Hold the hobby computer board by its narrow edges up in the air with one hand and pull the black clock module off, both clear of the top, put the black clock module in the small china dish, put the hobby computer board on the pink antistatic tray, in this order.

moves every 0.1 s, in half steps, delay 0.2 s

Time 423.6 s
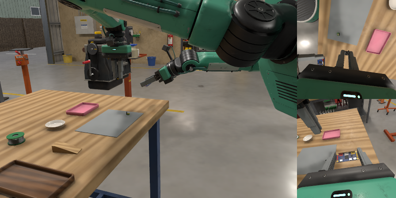C517 R493561507415545527530499595064e633538494 L467551495499600501404498530013e459476403

L413514444500500500500
L413516442
L415518441
L417522441
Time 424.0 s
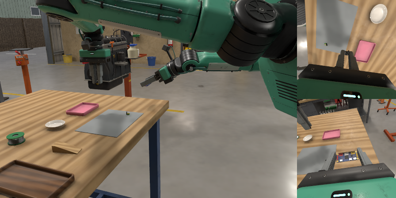C517 R493561507415545527530499595064e633538494 L445553482500600500404499530013e455483391

L417528443
L417532443500500500500
L423540444
L429548446
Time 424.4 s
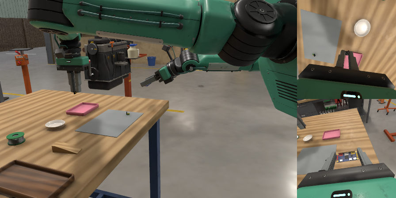C517 R493561507415545527530499595064e633538494 L426559471500600500404500530013e453490382

L443552456
L458552467
L478542480
L491532489
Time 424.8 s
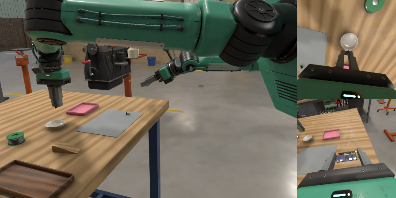C517 R493561507415545527530499595064e633538494 L412570461500600500404500530013e453495378

L499516494
L502504498
hold
hold
